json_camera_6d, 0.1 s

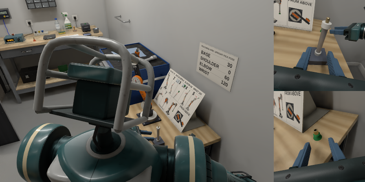R 312 304 1126, 37 -8 92, 92 14 -36, 46. L 84 271 1138, 94 15 32, 21 51 -84, 40. Base. Camera 904, -5 -85 -52
{"right": {"position": [0.312, 0.304, 1.126], "rotation": [0.104, -0.986, -0.128, 0.923, 0.144, -0.358], "gripper": 0.046}, "left": {"position": [0.084, 0.271, 1.138], "rotation": [0.286, -0.849, -0.444, 0.207, 0.508, -0.836], "gripper": 0.040}, "base": [0.000, 0.000, 0.000]}

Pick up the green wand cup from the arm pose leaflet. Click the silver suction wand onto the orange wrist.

{"right": {"position": [0.315, 0.303, 1.137], "rotation": [0.082, -0.989, -0.124, 0.947, 0.116, -0.299], "gripper": 0.046}, "left": {"position": [0.086, 0.272, 1.140], "rotation": [0.287, -0.849, -0.444, 0.208, 0.507, -0.836], "gripper": 0.040}, "base": [0.000, 0.000, 0.000]}
